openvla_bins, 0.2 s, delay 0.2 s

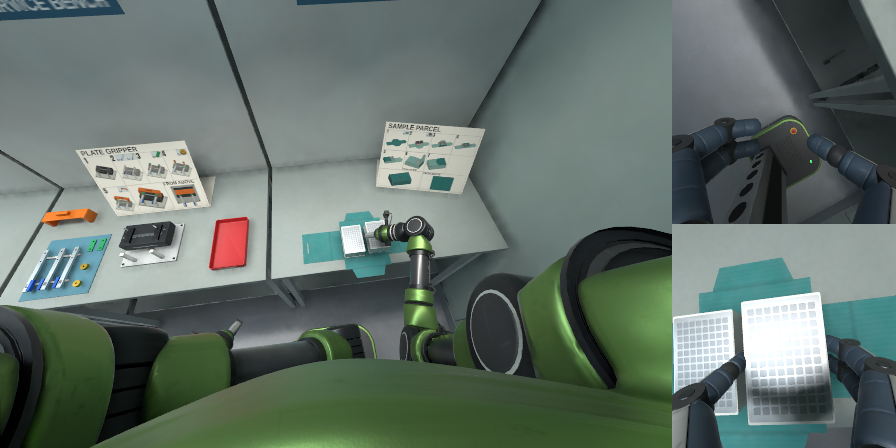R 172 46 935, -12 10 99, 99 -7 12, 77, tips 0 -46 145, 12 48 146, -12 48 146. L -345 377 710, -23 38 90, 47 -77 44, 44, tips 0 31 130, 12 -30 131, -12 -30 131. Base. Camera 892, 0 -50 -87

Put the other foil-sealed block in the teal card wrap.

128 128 129 128 128 128 147 128 106 131 128 147 130 128 148 130 128 128 128 128 128 128 90 128 128 128 128 128 128 128 128 128 128 128 128
